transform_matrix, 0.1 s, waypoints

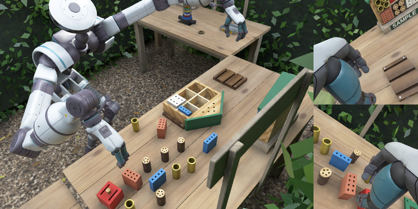R 784 -510 179, -1 0 -100, 95 -31 -1, 35, tips 22 30 153, 30 86 155, 6 86 154. L 941 471 244, 0 0 -100, -95 30 0, 51, tips 21 -23 153, 30 -94 155, 6 -93 154. Camera 1230 -882 940, -40 62 -68, 87 49 -7
right matrix: 0.315 0.949 -0.010 0.784 0.949 -0.315 0.005 -0.510 0.001 -0.011 -1.000 0.179; gripper: 0.035; thumb: 0.022 0.030 0.153; index: 0.030 0.086 0.155; middle: 0.006 0.086 0.154
left matrix: -0.302 -0.953 0.005 0.941 -0.953 0.302 0.003 0.471 -0.004 -0.004 -1.000 0.244; gripper: 0.051; thumb: 0.021 -0.023 0.153; index: 0.030 -0.094 0.155; middle: 0.006 -0.093 0.154

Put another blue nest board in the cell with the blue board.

right matrix: 0.312 0.950 -0.001 0.814 0.950 -0.312 -0.007 -0.499 -0.007 0.001 -1.000 0.167; index: 0.030 0.085 0.155
left matrix: -0.302 -0.953 0.005 0.940 -0.953 0.302 0.002 0.471 -0.003 -0.004 -1.000 0.244; thumb: 0.021 -0.022 0.153; middle: 0.006 -0.094 0.154
